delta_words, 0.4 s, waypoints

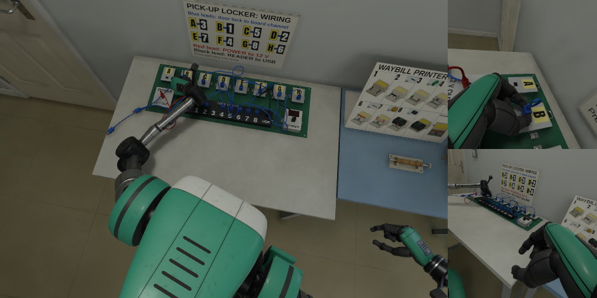R 472 839 -3, -54 83 16, -16 -29 94, 12, tips 15 28 124, 15 66 126, 6 44 74, -10 40 66, -21 39 60. L -182 1004 682, 11 68 73, 99 -3 -12, 4, tips 14 -33 125, 16 -59 126, 7 -45 62, -10 -43 56, -22 -42 51. Base. Camera 1061, 0 95 32, 100 0 0

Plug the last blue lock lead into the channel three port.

R right 0 close 1t500500500i500500499m500500500r500501499l500500500 L left 1 down 4 close 4t503483495i503518493m500500500r500500500l500500500 B500500500
